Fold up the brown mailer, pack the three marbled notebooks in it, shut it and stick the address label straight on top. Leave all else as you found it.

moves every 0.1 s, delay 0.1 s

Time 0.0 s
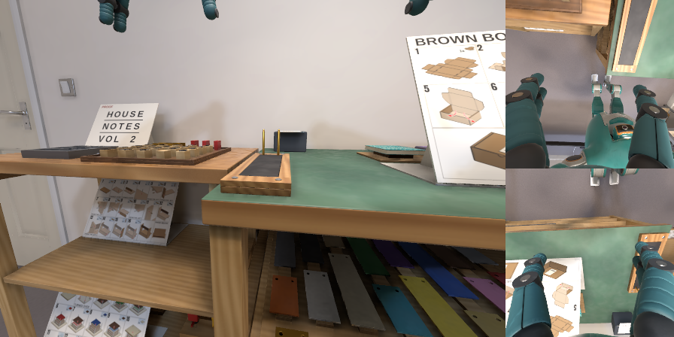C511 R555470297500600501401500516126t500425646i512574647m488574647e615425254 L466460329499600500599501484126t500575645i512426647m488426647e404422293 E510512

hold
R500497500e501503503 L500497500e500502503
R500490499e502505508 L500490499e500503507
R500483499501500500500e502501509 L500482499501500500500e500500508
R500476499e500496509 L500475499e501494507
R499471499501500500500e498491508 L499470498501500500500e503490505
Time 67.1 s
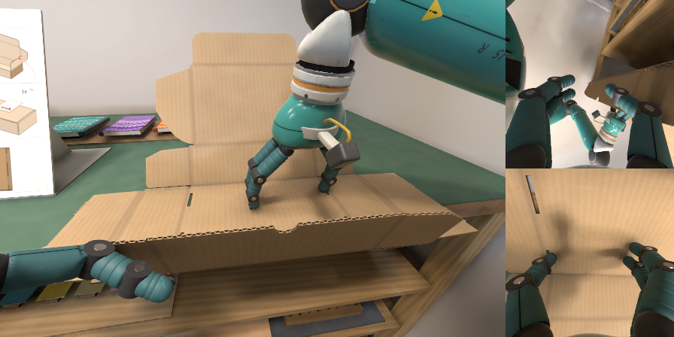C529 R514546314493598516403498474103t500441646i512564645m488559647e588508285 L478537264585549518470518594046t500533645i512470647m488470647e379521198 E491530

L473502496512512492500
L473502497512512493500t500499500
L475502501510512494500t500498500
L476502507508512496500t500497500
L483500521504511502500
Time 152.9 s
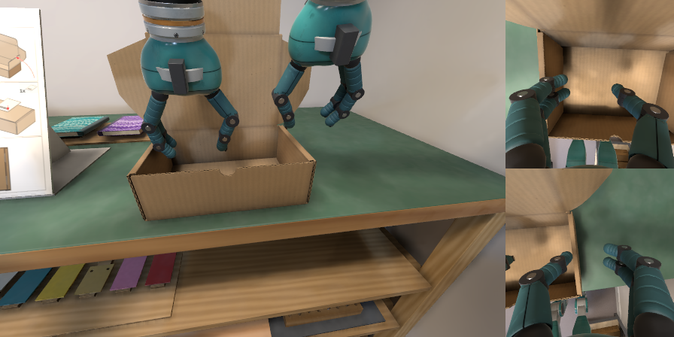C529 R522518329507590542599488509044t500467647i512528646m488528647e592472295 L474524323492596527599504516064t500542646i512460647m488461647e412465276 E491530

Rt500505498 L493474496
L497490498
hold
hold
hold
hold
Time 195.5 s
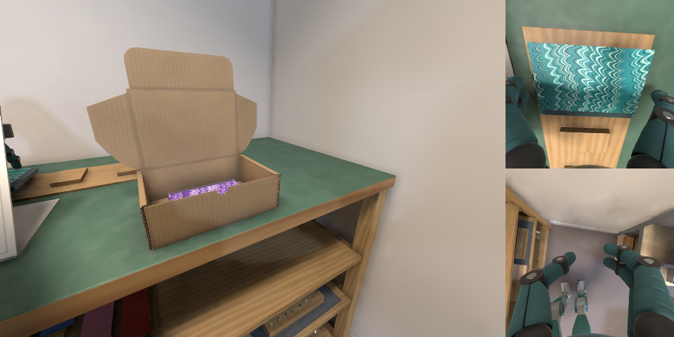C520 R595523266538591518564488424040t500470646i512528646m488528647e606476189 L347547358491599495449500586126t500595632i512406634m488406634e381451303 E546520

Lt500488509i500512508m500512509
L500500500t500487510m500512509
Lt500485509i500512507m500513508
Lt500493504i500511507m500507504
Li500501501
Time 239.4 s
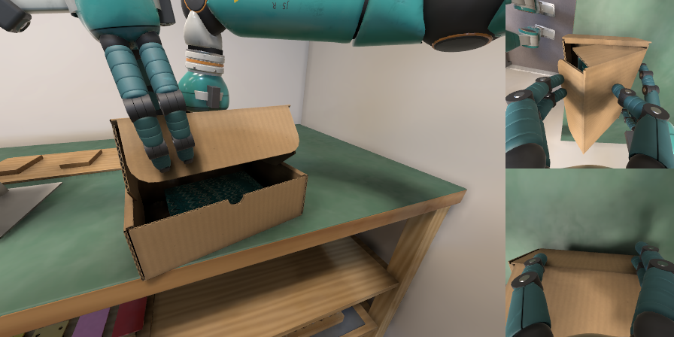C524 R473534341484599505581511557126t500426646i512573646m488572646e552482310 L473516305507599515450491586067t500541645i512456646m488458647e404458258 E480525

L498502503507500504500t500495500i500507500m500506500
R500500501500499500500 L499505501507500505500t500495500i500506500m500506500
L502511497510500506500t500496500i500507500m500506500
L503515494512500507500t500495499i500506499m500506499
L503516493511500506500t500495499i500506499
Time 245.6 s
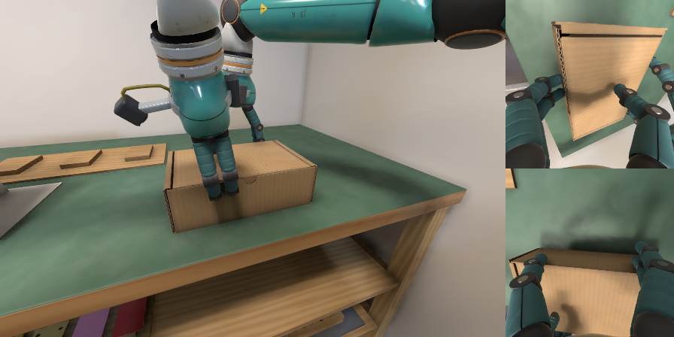C524 R485534358485599508590510541126t500427645i512573647m488573647e555481311 L484531320500590543470459586073t500545646i512455646m488455647e417463265 E480525

R501470515t500512500i500488500m500489500 L492471480t500525500i500477501m500473500
R506461511t500508500i500489500m500489500 L483463481t500519500i500476499m500477499
R512458504t500506500i500489500m500489500 L474463484501500501500t500511500
R517458498t500505500i500488500m500489500 L465468484502500501500t500506499i500492498m500495499
R521460493t500506500i500489500m500489500 L458475483503501502500t500504499i500497499e463482469
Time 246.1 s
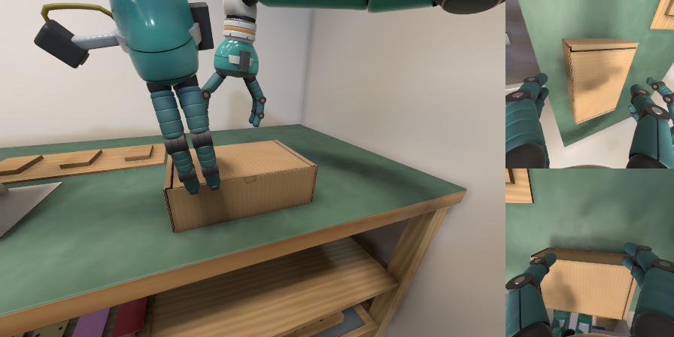C524 R488516362485598508590511542094t500442646i512553647m488553647e557470312 L476514311500589545471457585126t500573646i512428647m488427647e404452257 E480525

R522461489t500507500i500488500m500489500 L454481483503501502500t500502499e462485465
R518469491t500508500i500488500m500488500 L452485483504500503500i500499500e462488461
R509487495t500508500i500488500m500488500 L451489483504500503500
Rt500509500i500488500m500488500 L451489484504500503500
R500501500t500509500i500488500m500488500 L451490484504500502500
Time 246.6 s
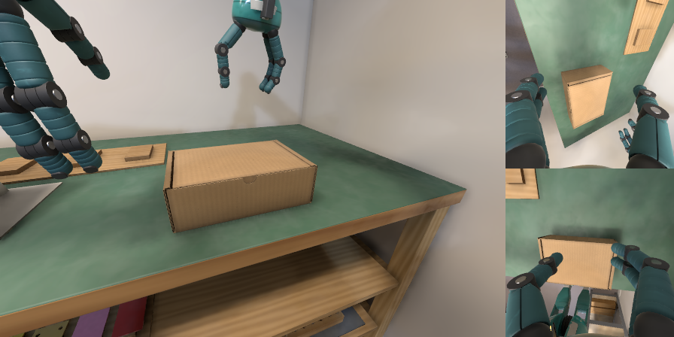C524 R497502358484598509590511542066t500453646i512536647m488536647e564465312 L450505302496586552473449582126t500575645i512426646m488426646e385446235 E480525

Rt500509500i500488500m500488500 L451490484505500502500
Rt500511500i500494500m500494500 L451490484505500503500e476495444
Rt500512500i500494500m500494500 L450492484504500503500e482495443
Rt500512500m500496500 L450493485504500503500e486498443
Rt500505499i500495499m500495499 L449494486505500503500e490499442
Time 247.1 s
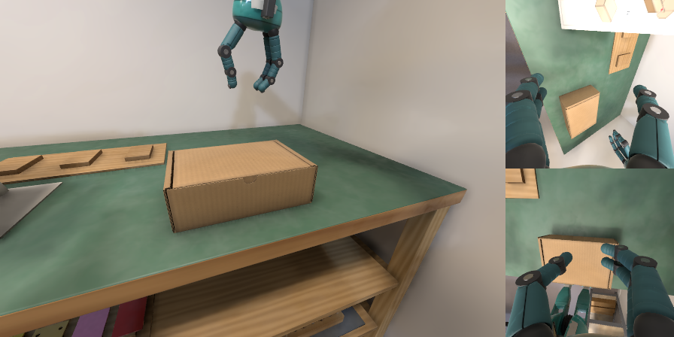C524 R497502358485598508590511542037t500469646i512523647m488523647e564465311 L423500293493581559476442577126t500575645i512426646m488426646e373445205 E480525

Rt500516495i500487496m500486496 L450497486505500503500
Rt500503500i500499500m500499500 L449496487506500503500
Rt500510497i500495498m500494498 L449498488505500503500
Rt500497502i500506502m500506502 L448500488505500503500
L448500488505500502500
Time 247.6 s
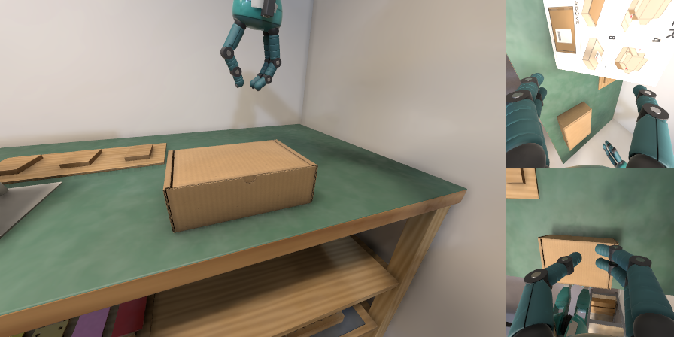C524 R497502358485598508590511542017t500482643i512515645m488515645e564465312 L396498286489574566480433572126t500575645i512426646m488426646e373445178 E480525

Rt500496502 L449500489506500502500
L448500489506500503500
L448501488505500503500
L448501488505500503500
L448502489505500503500
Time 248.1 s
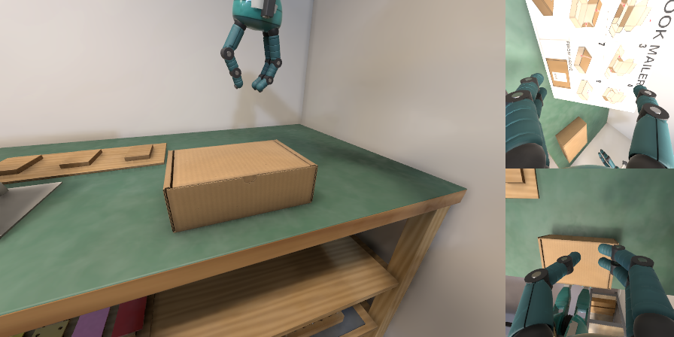C524 R497502358485598508590511542025t500478645i512520647m488520647e564465312 L365498279486566574484425564126t500575645i512426646m488426646e377443163 E480525

L448503489505500503500
L448503488505500503500
L448504488505500503500
L448505489505500503500
L448507489504500503500
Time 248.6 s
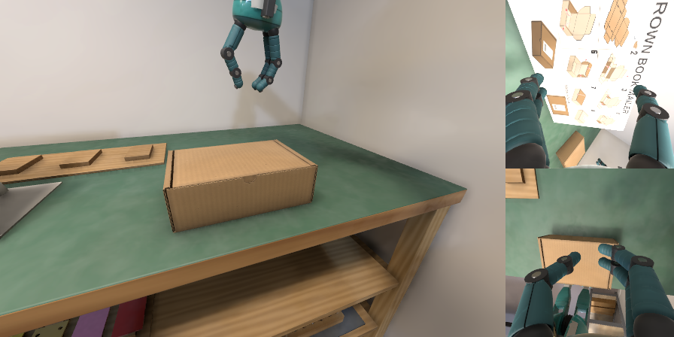C524 R497502358485598508590511542025t500478645i512520647m488520647e564465312 L337500273483559579487419557126t500575645i512426646m488426646e377444162 E480525

L448507489504500503500
L449508490504501503500
L451510494504501503500
L452511499504500502500
L456512507504499502500e489507544
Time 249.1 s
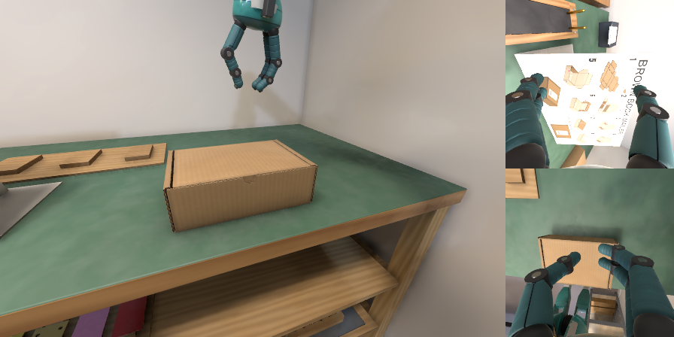C524 R497502358485598508590511542025t500478645i512520647m488520647e564465312 L312504269482553583491415552126t500575645i512426646m488426646e372448174 E480525

L461514517503499502500e489514550
Re499501500 L468514526502500502500
L474522530501500501500
L481510526
L493512512
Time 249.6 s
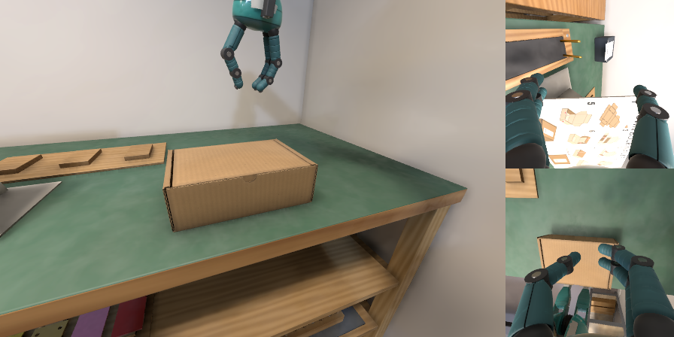C524 R497501358484598509590511542025t500478645i512520647m488520647e564466311 L295512281482548586494412548126t500575645i512426646m488426646e369461201 E480525

L498502503
hold
hold
hold
hold
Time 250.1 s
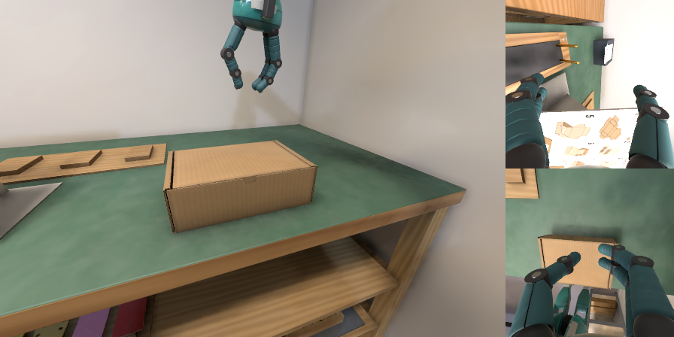C524 R497502358485598508590511542025t500478645i512520647m488520647e564466312 L294514283481548585493413548126t500575645i512426646m488426646e369462202 E480525

R499500500 L499501500
R499500500
hold
L500500500
hold
L501500501
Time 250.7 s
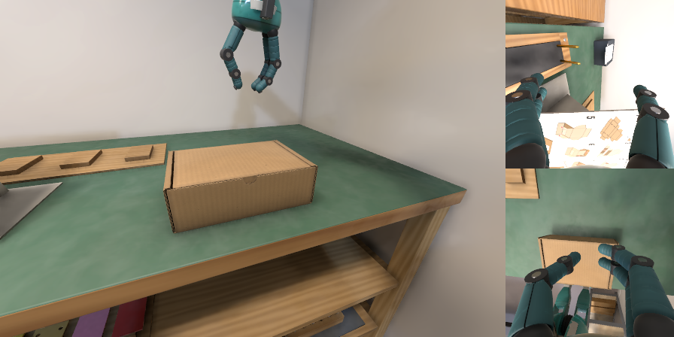C524 R496502358485598508590511542025t500478645i512520647m488520647e564466311 L293514282481548585493413548126t500575645i512426646m488426646e369462202 E480525

L508503507
L516505513
L520504512
R500500500 L521501509
L526500508
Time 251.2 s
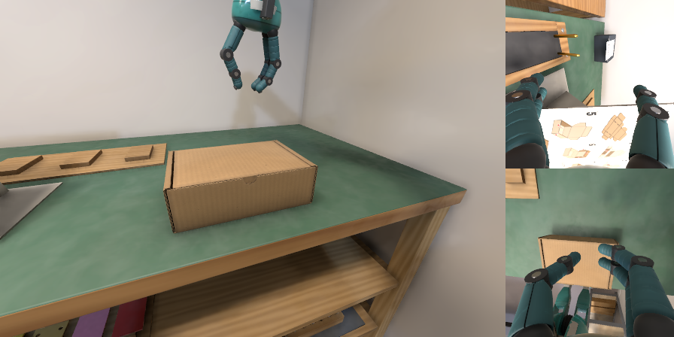C524 R496502358485598508590511542025t500478645i512520647m488520647e564466311 L300516287481548585493413548126t500575645i512426646m488426646e369458198 E480525

L531500509
L533499510
L533499511
L533500511
L533500510t500500501
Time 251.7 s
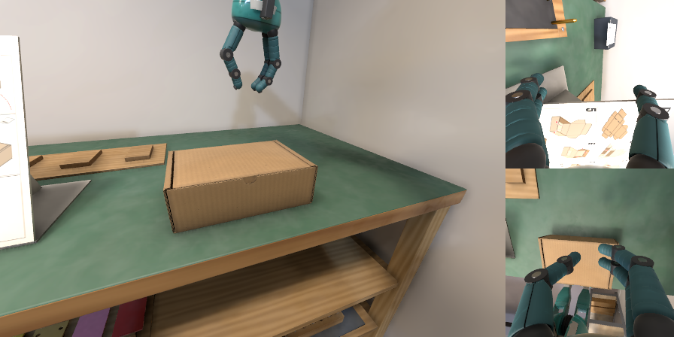C524 R496502358485598508590511542025t500478645i512520647m488520647e564466311 L316515292480548585493412548126t500575645i512426646m488426646e370452190 E480525

L533500510
L532500510
L533501510t500499500
L533500510
L532500510
